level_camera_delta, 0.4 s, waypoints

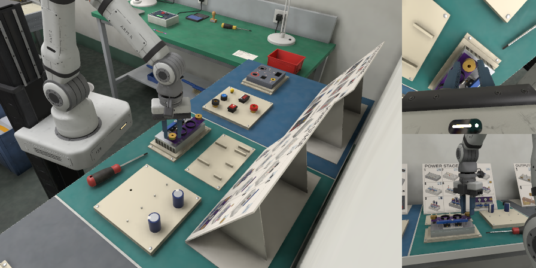R -74 591 693, 0 100 0, -99 0 -11, 31. Camera 671, 2 65 76, 100 -3 0

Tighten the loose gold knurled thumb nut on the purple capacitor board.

R500500500501391499500
